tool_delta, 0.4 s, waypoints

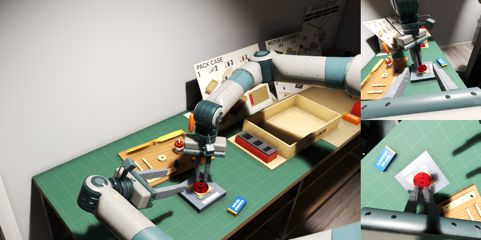R 107 789 832, 0 100 0, -100 0 9, 15. L 7 698 724, 71 37 60, 65 0 -76, 70. Base. Camera 835, 3 56 83, 100 -5 0

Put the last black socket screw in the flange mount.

R500501480500500499500 L500500500 B500500500
